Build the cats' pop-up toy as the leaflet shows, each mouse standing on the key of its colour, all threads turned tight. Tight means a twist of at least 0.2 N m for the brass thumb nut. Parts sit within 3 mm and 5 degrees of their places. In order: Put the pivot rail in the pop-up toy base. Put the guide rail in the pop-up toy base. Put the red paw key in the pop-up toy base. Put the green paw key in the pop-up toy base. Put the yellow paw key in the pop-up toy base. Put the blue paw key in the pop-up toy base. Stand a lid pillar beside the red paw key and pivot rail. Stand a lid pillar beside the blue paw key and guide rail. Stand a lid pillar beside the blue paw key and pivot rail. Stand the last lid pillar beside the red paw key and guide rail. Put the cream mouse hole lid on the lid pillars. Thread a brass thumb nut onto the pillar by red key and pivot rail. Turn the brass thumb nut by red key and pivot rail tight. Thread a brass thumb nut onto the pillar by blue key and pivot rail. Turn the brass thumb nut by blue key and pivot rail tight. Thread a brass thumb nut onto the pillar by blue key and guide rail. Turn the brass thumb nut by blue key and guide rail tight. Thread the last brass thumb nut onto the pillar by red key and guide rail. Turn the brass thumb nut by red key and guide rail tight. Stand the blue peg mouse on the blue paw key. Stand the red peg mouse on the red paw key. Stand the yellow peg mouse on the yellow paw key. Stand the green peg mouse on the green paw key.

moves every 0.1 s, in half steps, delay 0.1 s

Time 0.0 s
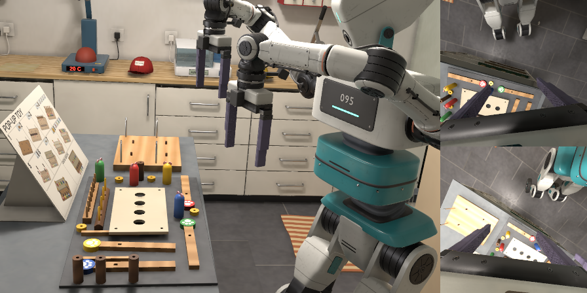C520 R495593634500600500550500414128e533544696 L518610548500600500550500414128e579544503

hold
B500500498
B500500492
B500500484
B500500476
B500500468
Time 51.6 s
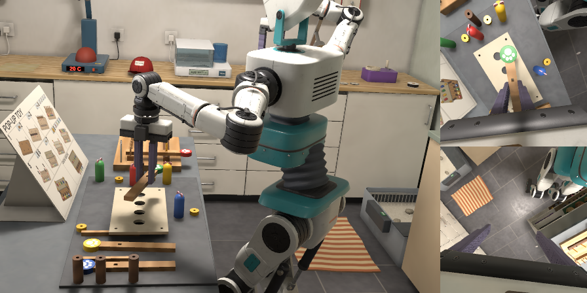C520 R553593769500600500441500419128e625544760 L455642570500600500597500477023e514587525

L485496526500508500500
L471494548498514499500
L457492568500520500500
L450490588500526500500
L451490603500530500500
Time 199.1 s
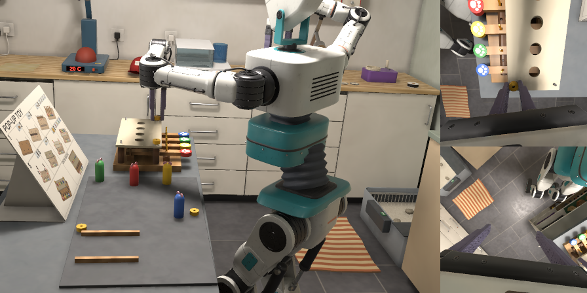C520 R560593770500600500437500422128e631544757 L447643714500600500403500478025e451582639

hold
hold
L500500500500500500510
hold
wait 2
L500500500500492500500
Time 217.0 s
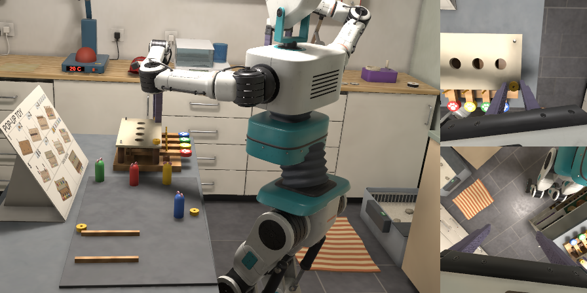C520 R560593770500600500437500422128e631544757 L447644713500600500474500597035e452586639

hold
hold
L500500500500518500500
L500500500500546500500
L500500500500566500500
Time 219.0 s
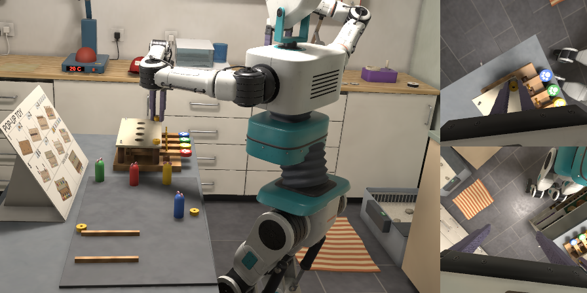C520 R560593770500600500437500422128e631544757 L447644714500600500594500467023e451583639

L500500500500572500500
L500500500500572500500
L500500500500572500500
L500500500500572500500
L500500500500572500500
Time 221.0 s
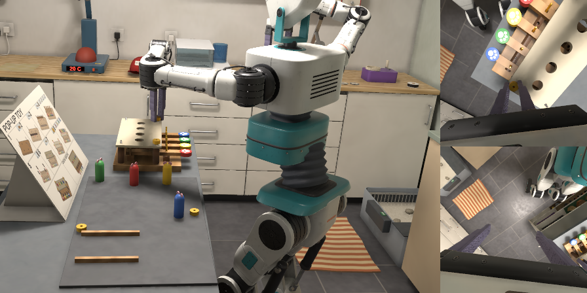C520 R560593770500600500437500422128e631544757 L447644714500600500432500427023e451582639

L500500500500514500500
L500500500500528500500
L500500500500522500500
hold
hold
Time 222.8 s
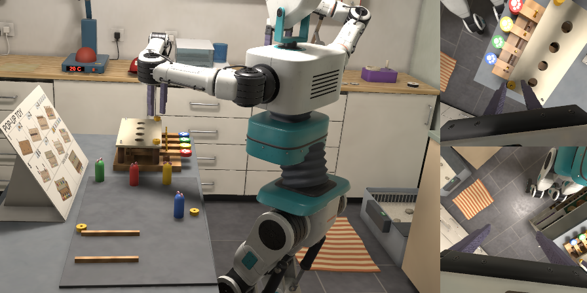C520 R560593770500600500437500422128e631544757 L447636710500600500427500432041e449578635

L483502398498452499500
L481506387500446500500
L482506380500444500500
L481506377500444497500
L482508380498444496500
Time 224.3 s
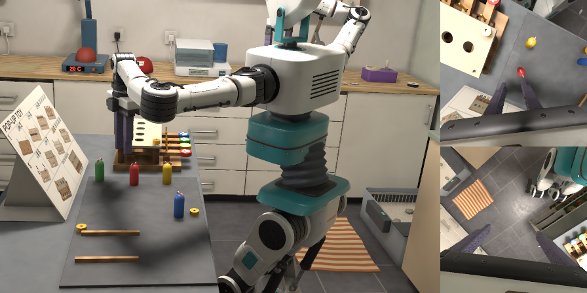C520 R560593770500600500437500422128e631544757 L431639615500600501567500426041e466580549

L480506381497444500500e566498450
L480508381499444502500e563500458
L480508381500446500500
L482508380500446500500
L482506380497444500500
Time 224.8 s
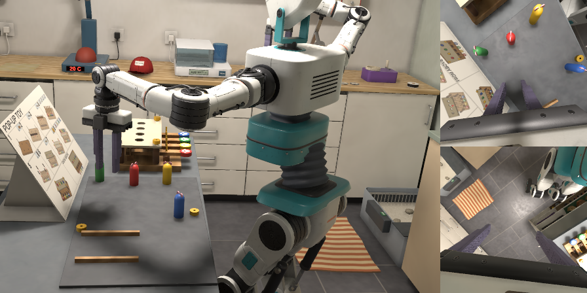C520 R560593770500600500437500422128e631544757 L426641582500600501596500471041e485579535

L480506381497444500500
L481508384499446502500e526500490
L484506397499452502500e515504494
L486504413497460500500e504502498
L491504440497472500500
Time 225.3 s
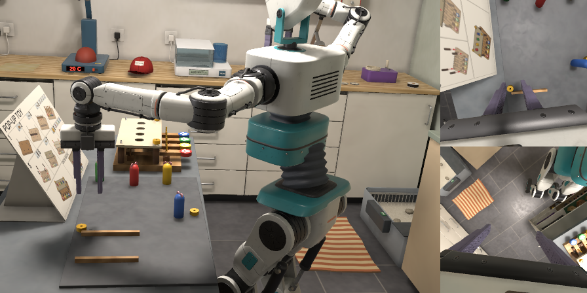C520 R560593770500600500437500422128e631544757 L421643550500600501598500522041e494578531

L494504465499484502500
L497500485
L500500497500498500500
hold
hold
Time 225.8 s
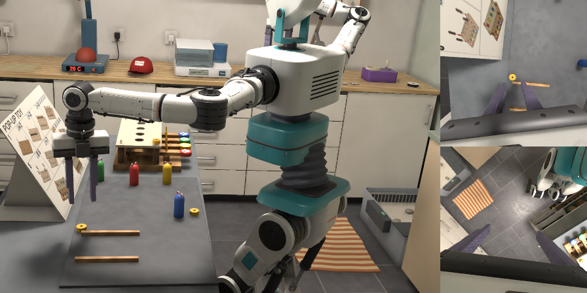C520 R560593770500600500437500422128e631544757 L420644541500600501593500536041e494578531

hold
L497510500
L494526501
L495550504
L495568504
L497572500
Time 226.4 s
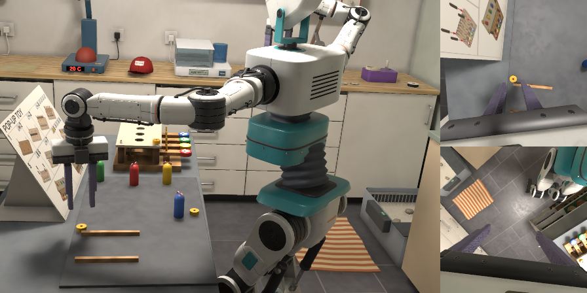C520 R560593770500600500437500422128e631544757 L419650541500600500593500536041e493578532

L498566499e490508503
L500546500e493508502
L500526500499500502500e497504500
L500512500
hold
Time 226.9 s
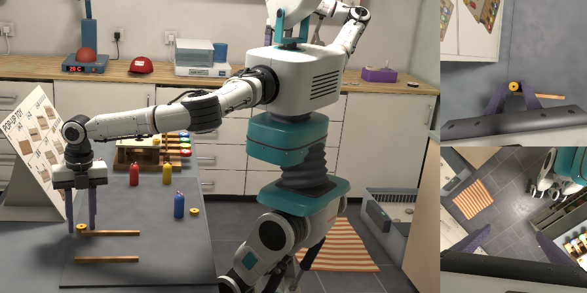C520 R560593770500600500437500422128e631544757 L418665541500600500593500536041e491579533

L500500500
hold
L500500500500500500460
hold
hold
hold
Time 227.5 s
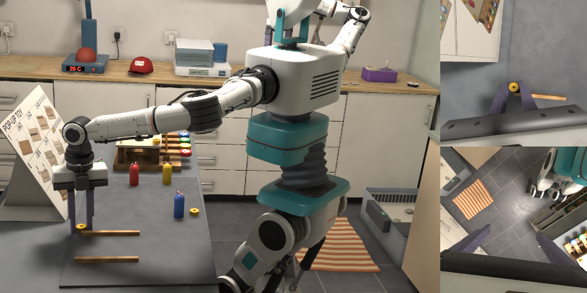C520 R560593770500600500437500422128e631544757 L418665541500600500593500536025e491579533

L500496500
L502484501
L501470506500498500500
L500456523500492500500
L500448546500484500500
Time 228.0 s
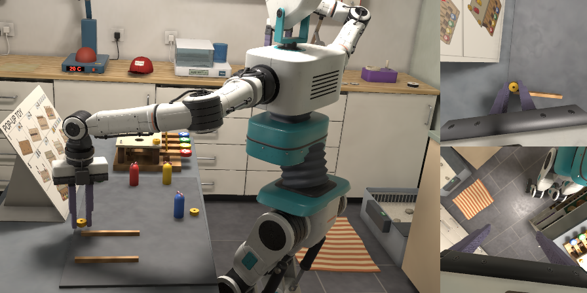C520 R560593770500600500437500422128e631544757 L418661543500600500593500538024e491579532

L501456574500472500500
L500468598501462498500
L499474616501458498500e462508516
L499474623501456498500e456510521
L499472626500454500500e448508528
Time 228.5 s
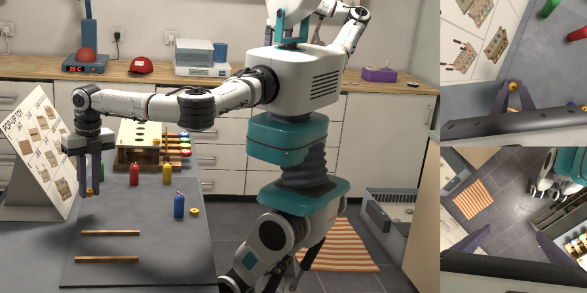C520 R560593770500600500437500422128e631544757 L418650568500600500576500565024e487579534

L499472626500454500500
L500472624501454498500
L500472624503452500500
L499474623502452501500
L499476626500454500500
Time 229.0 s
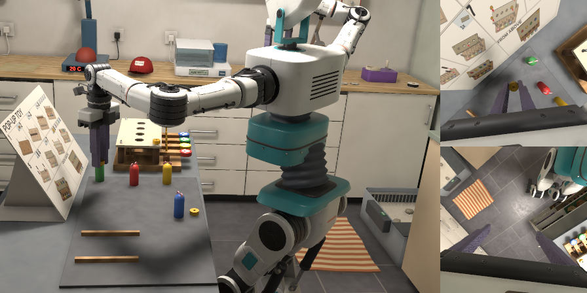C520 R560593770500600500437500422128e631544757 L418642602500600500541500591024e471580545

L499480626500452500500
L499480626502452501500e435496584
L499480626502452501500e440492590
Re500502500 L499482626502452501500e448490596
L499486626502454501500
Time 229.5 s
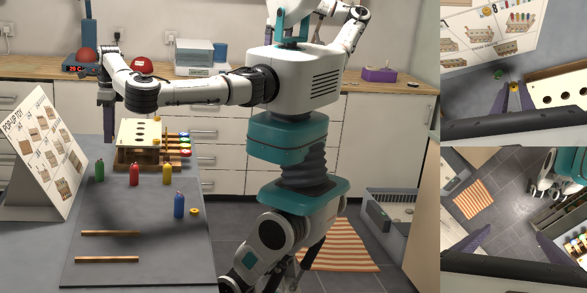C520 R560593770500600500437500422128e631543757 L418637637500600499497501600024e452580568

L499490626502454501500
L501496627502452501500
L499498628502452501500
L498500627502452501500
L499500626502452501500
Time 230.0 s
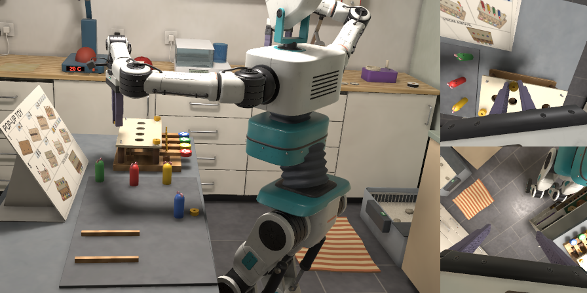C520 R560593770500600500437500422128e631544757 L418635672501600499453501588024e443579599

L499500626500454503500
L499500623500454503500
L497506609502460501500
L496512588503468502500
L494518556502478504500
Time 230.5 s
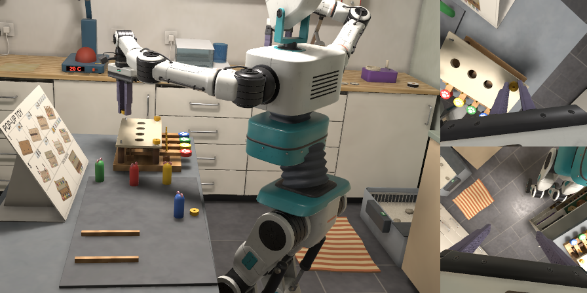C520 R560593770500600500437500422128e631544757 L419636705501600499422502562024e450577635

L495522529500488503500
L496516512
hold
hold
hold
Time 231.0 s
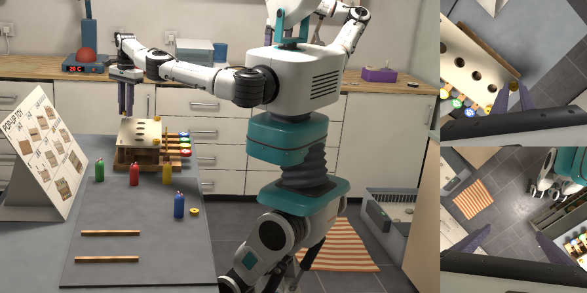C520 R560593770500600500437500422128e631544757 L418639711500600500417500555024e455578646

hold
hold
L501504498
L504508498
L503512500
L500512500
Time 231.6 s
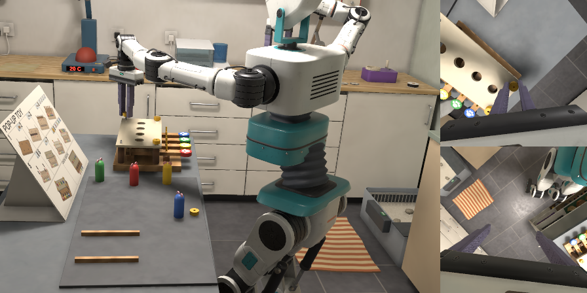C520 R560593770500600500437500422128e631544757 L419641710500600500417500556024e454579645

L500510500
L500510500
hold
hold
L500502500500546500500
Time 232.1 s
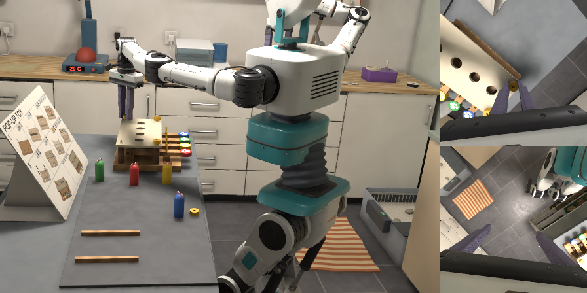C520 R560593770500600500437500422128e631544757 L419643711500600500417500556024e454580645

L500502500500592500500
L499502502500608500500
L499502502500610500500
L499502502500610500500
L499502502500610500500
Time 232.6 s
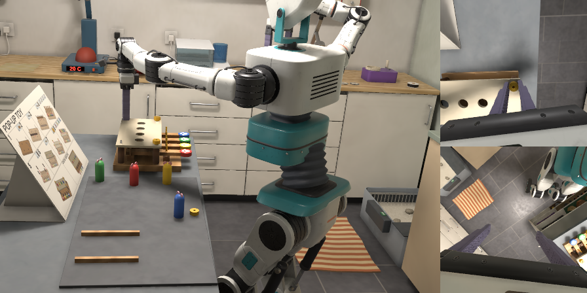C520 R560593770500600500437500422128e631544757 L418643711500600500489500599024e455580645

L500500503500610500500
L500500503500610500500
L500500503500610500500
L502500504500608500500
L502500504500608500500
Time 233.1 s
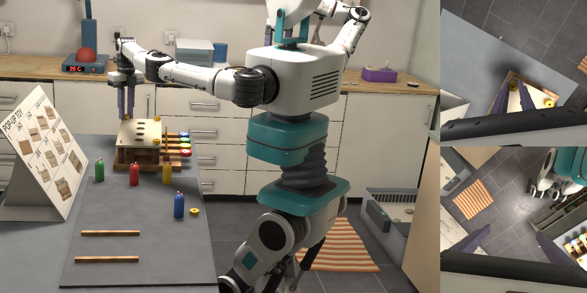C520 R560593770500600500437500422128e631544757 L419643711500600500581500559024e455579645

L502500504500610500500
L503500502500610500500
L503500502501610498500
L505500504501610498500
L506500502501610498500
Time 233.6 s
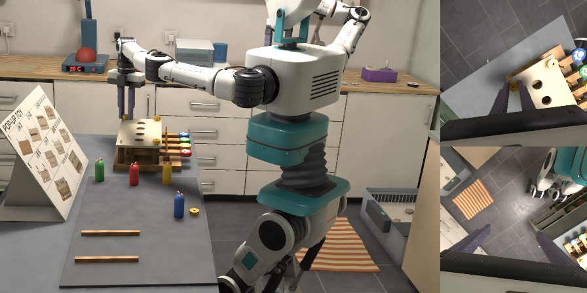C520 R560593770500600500437500422128e631544757 L419643711500600500592500460024e455579645

L504500501501610498500
L504500501500610500500
L504500501498610499500
L506500499498610499500
L506500499498610499500
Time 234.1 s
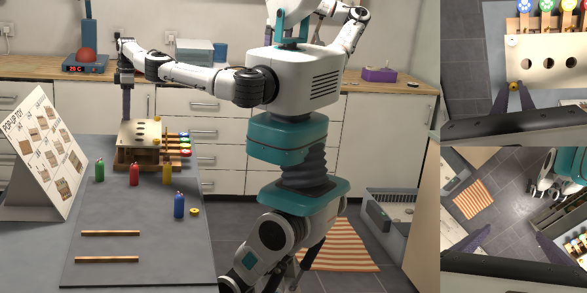C520 R560593770500600500437500422128e631544757 L419643711500600500511500401024e454579645

L504500498498610499500
L504500498500610497500
L504498498498604499500
L503498500498564499500
hold
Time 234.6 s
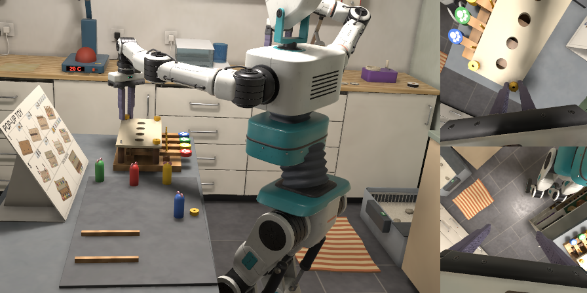C520 R560593770500600500437500422128e631544757 L419643711500600500423500436024e454579644

L503498500500504500500
hold
hold
L503500500500498500510
hold
hold
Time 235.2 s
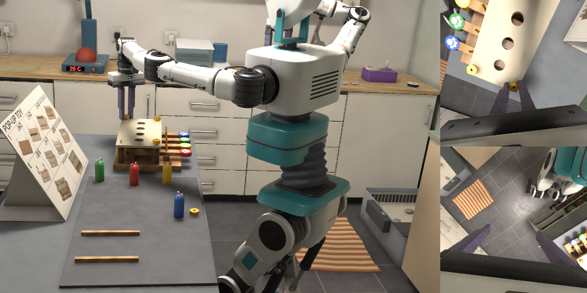C520 R560593770500600500437500422128e631544757 L419643711499600500421499439024e454579644

hold
hold
hold
L498498499500492500500
L500498500500450500500
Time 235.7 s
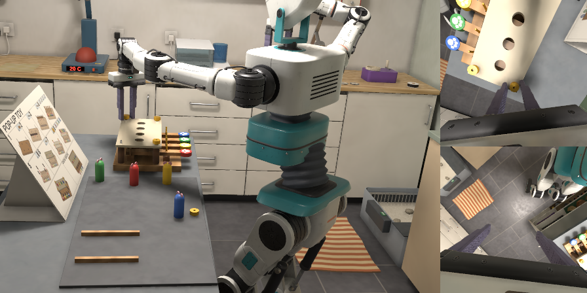C520 R560593770500600500437500422128e631544757 L419643711500600500421500438034e454579644

L500500500500406500500
L502500501500386500500
L502500501500384500500
L502500501500384500500
L499500502500382500500
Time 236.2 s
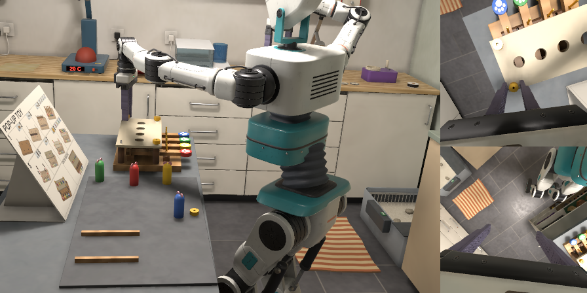C520 R560593770500600500437500422128e631544757 L419643711500600499502499400034e454579645

L499500502500382500500
L500500500502384501500
L500500500502384501500
L499500502500382500500
L499500502500382500500
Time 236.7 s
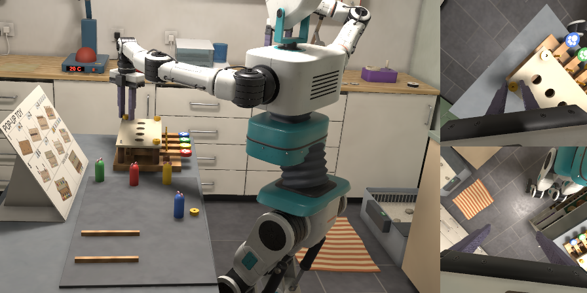C520 R560593770500600500437500422128e631544757 L419643711500600500591500458034e454579645

L500500500500384500500
L498500499500384500500
L498500499500384500500
L500500500500384500500
L500500500500382500500
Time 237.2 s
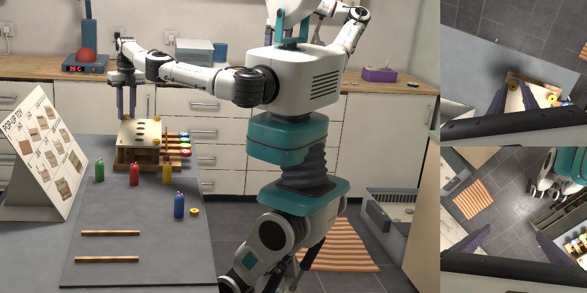C520 R560593770500600500437500422128e631544757 L419643711501600500577500563034e455579645

L500500500500382500500
L500500500499384502500
L500500500499384502500
L501500498500384500500
L501500498500382500500
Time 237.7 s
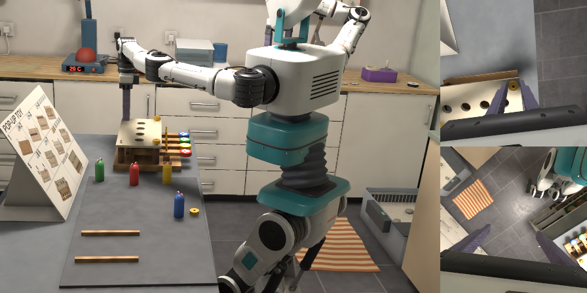C520 R560593770500600500437500422128e631544757 L419643711500600500477500597034e455579645

L500500500500382500500
L500500500500384500500
L500500500500384500500
L500500500500382500500
L500500500500390500500
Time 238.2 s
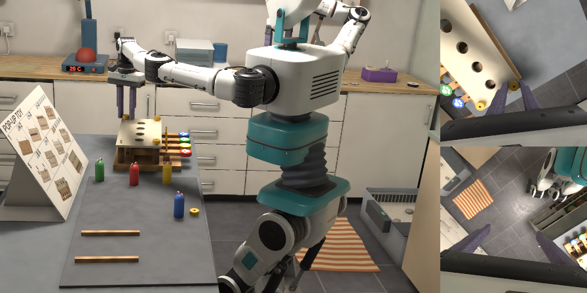C520 R560593770500600500437500422128e631544757 L419643711500600500402500521034e454579645

L500500500500434500500
L501500498500478500500
hold
hold
L500502500500500500465
hold
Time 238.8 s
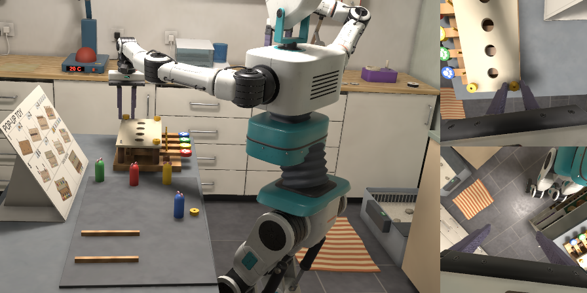C520 R560593770500600500437500422128e631544757 L419643711500600500402500480034e454580644

L500500500
hold
hold
hold
L502498501500508500500
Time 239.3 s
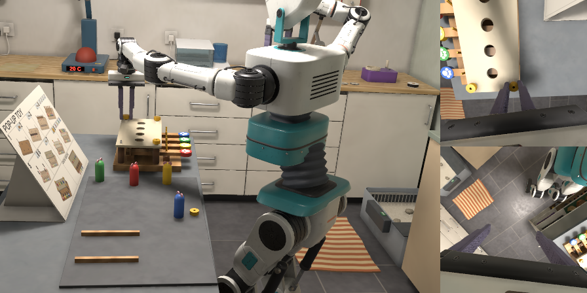C520 R560593770500600500437500422128e631544757 L419643710500600500402500480023e454580644

L502500501500548500500
L502500501500588500500
L502500501498606499500
L502500501498610499500
L502500501500610500500
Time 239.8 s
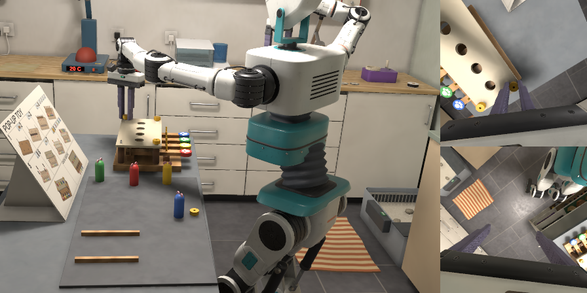C520 R560593770500600500437500422128e631544757 L419643710500600500410500544023e454579645

L502500501501610498500
L502500501500610500500
L502500501500610500500
L502500501498610499500
L502500501500610500500
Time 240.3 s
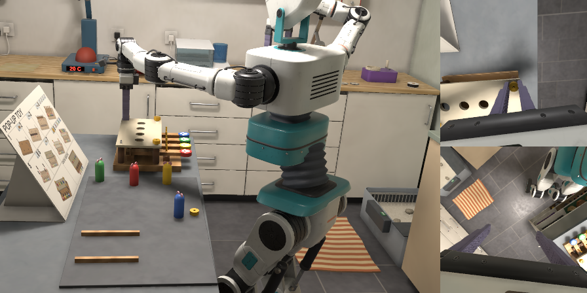C520 R560593770500600500437500422128e631544757 L418643711500600500493500600023e454579645

L502500501500608500500
L502500501498608499500
L502500501498610499500
L502500501500610500500
L500500500500608500500
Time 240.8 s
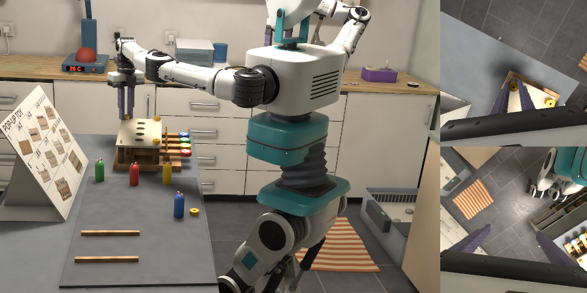C520 R560593770500600500437500422128e631544757 L418643711500600500583500556023e455579645

L500500500500608500500
L500500500500610500500
L500500500500610500500
L502500501500608500500
L502500501498608499500
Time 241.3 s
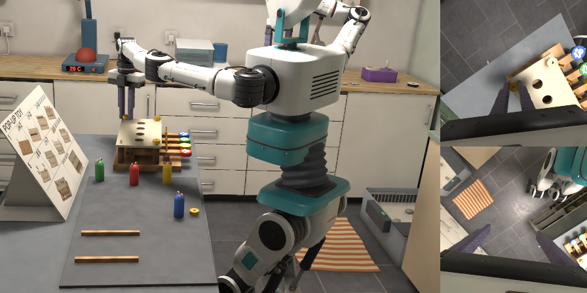C520 R560593770500600500437500422128e631544757 L419643711500600500590500457023e455579645

L500500500498610499500
L500500500500610500500
L500500500500608500500
L502500501500608500500
L502500501500608500500
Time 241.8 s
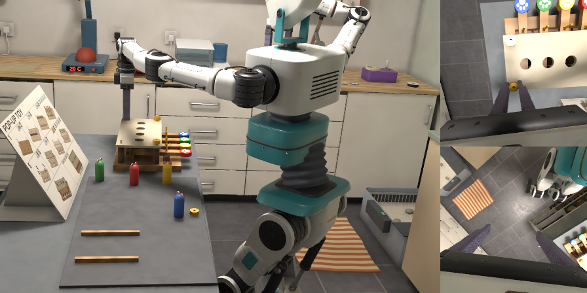C520 R560593770500600500437500422128e631544757 L419643711500600500509500400023e455579645

L502500501500610500500
L502500501500610500500
L502500501498602499500
L502500501500562500500
L500500503500522500500
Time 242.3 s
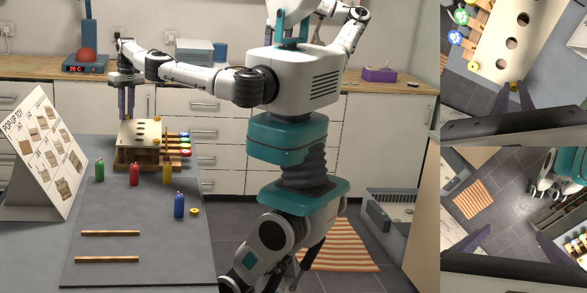C520 R560593770500600500437500422128e631544757 L419643711500600500423500437023e454579645

hold
hold
L502500501500500500512
hold
hold
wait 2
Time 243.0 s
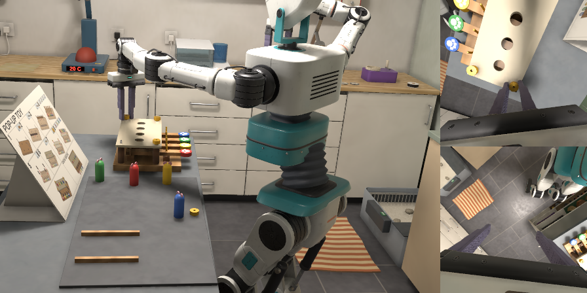C520 R560593770500600500437500422128e631544757 L419643711500600500420500441035e454579645

L500500500
L500500500500490500500
L500500500500450500500
L499500502500406500500
L499500502500386500500
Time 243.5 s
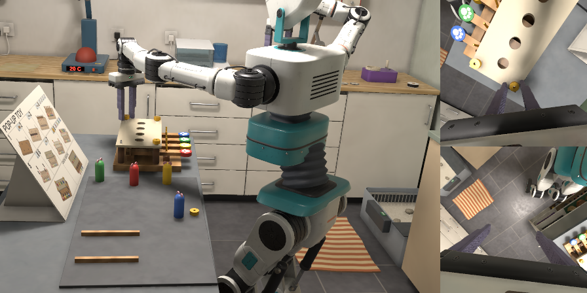C520 R560593770500600500437500422128e631544757 L419643711500600500438500421035e455579645

L500500500500384500500
L500500500500384500500
L500500500500382500500
L502500501500382500500
L500500500500382500500
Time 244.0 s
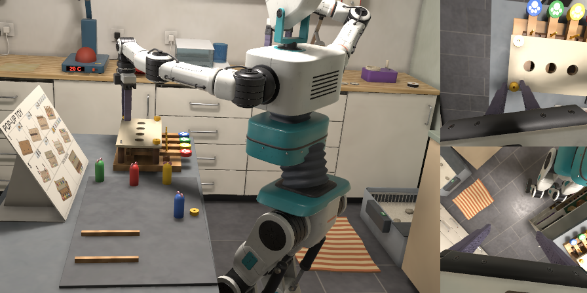C520 R560593770500600500437500422128e631544757 L419643711500600500544499410035e455579646

L500500500500384500500
L499500502500384500500
L499500502500382500500
L498500499502382501500
L498500499502384501500
